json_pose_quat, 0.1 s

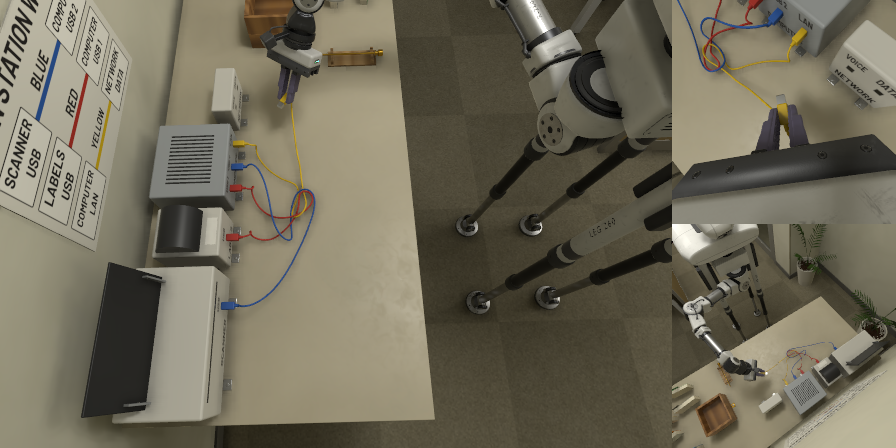R 798 -195 116, 30 44 -85, 82 -57 0, 13. Base. Camera 688 420 890, 0 -35 -94, -100 3 -2
{"arm": {"position": [0.798, -0.195, 0.116], "rotation": [0.131, -0.852, -0.445, -0.245], "gripper": 0.013}, "base": [0.000, 0.000, 0.000]}

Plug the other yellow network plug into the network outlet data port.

{"arm": {"position": [0.804, -0.203, 0.118], "rotation": [0.102, -0.898, -0.337, -0.265], "gripper": 0.007}}
